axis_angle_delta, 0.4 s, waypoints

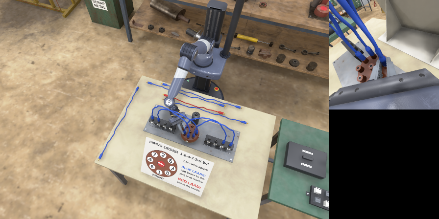R 723 67 127, 52 65 -55, 78 -62 0, 15. Base. Camera 1329 211 1529, -45 -20 -87, -37 93 -3

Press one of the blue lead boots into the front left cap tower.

position: 0.0 0.0 0.0; rotation: -0.68 0.73 -0.05 0.2; gripper: 2.7
base: 0.0 0.0 0.0
